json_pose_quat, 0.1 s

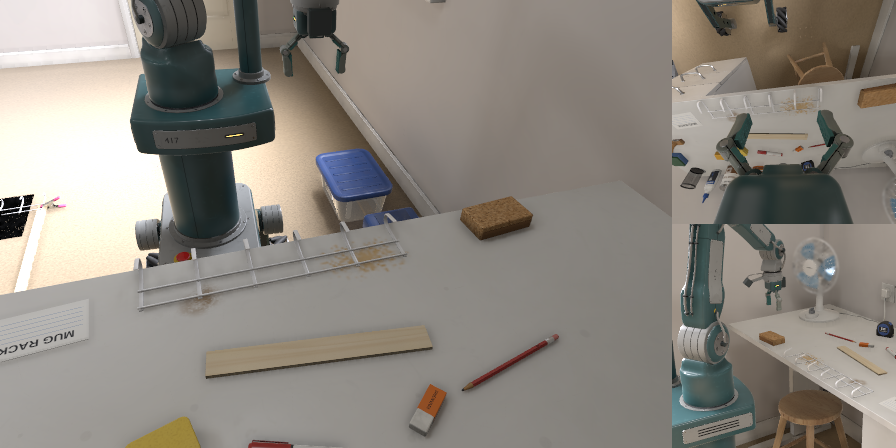R 341 226 248, 0 0 -100, 0 100 0, 70. Camera 1046 83 534, -75 20 -63, 23 97 3
{"arm": {"position": [0.341, 0.226, 0.248], "rotation": [0.001, 0.000, -1.000, 0.001], "gripper": 0.070}}

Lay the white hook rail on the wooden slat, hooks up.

{"arm": {"position": [0.348, 0.223, 0.242], "rotation": [0.001, -0.035, -0.999, 0.002], "gripper": 0.067}}
